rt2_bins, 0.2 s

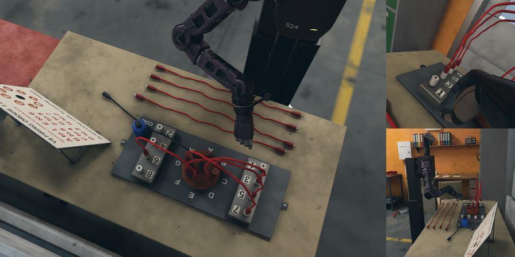R 382 -69 97, 16 28 -95, 98 7 19, 13, tips 12 21 104, 12 58 106, 5 36 62, -8 33 55, -18 33 49. Base. Camera 854 -160 1178, -40 -10 -91, -22 98 -1

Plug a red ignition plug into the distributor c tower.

0 116 148 117 165 145 110 213 128 128 128 128 128 128 128 128 128 128 128 128 128 128 128 128 128 128
